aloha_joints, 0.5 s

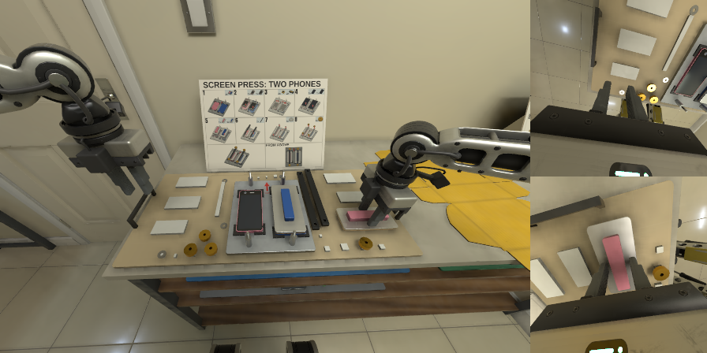R joints 98 64 -106 116 -91 80 -39, 390 -274 859, 0 0 -100, -100 -1 0, 38. L joints 115 60 -105 115 -76 91 -127, 390 254 969, 0 0 -100, 1 -100 0, 28. Torso joints 349. Base. Camera 124 -3 1229, 75 -2 -66, -3 -100 0
[2.009, 1.054, -1.837, 2.001, -1.327, 1.590, -2.211, 0.25, 1.709, 1.121, -1.856, 2.020, -1.589, 1.401, -0.688, 0.34, 0.349, 0.000, 0.000, 0.000]

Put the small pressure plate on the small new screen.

[2.009, 1.053, -1.838, 2.001, -1.327, 1.590, -2.212, 0.25, 1.707, 1.120, -1.856, 2.019, -1.590, 1.400, -0.689, 0.17, 0.349, 0.000, 0.000, 0.000]
